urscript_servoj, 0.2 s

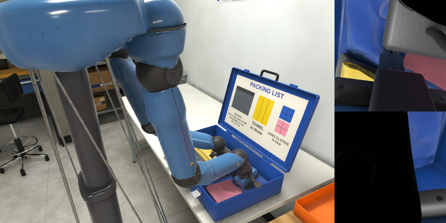R joints -15 5 72 -11 -57 -75, 523 -131 31, 37 -6 -92, 92 10 37, 2. L joints -30 11 65 -2 -50 -55, 513 -32 36, 39 -20 -90, -92 -10 -38, 3. Torso joints 837. Base. Camera -121 -724 850, 35 83 -43, 91 -42 -7
servoj([-0.2679, 0.0942, 1.2544, -0.1910, -0.9999, -1.3157]) # right
rq_move(249) # right
servoj([-0.5320, 0.1836, 1.1376, -0.0349, -0.8702, -0.9593]) # left
rq_move(248) # left
set_torso([0.837])
set_base([0.000, 0.000, 0.0000])

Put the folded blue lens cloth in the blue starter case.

servoj([-0.2683, 0.0916, 1.2579, -0.1910, -1.0011, -1.3156]) # right
rq_move(208) # right
servoj([-0.5329, 0.1814, 1.1422, -0.0352, -0.8731, -0.9583]) # left
rq_move(235) # left
